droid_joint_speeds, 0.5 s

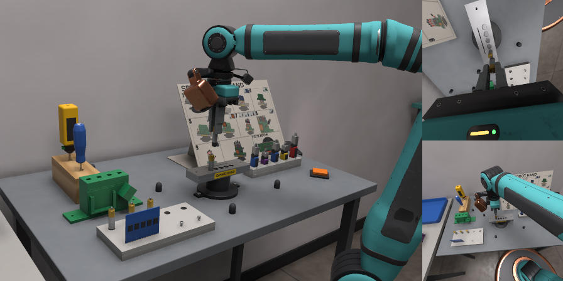R joints -38 -17 112 0 85 -57, 392 263 196, 0 1 -100, -100 -10 0, 13. Camera -465 864 474, 79 -54 -29, -55 -83 7

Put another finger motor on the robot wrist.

[0.04, 0.01, 0.20, 0.00, -0.20, -0.04, 1.00]
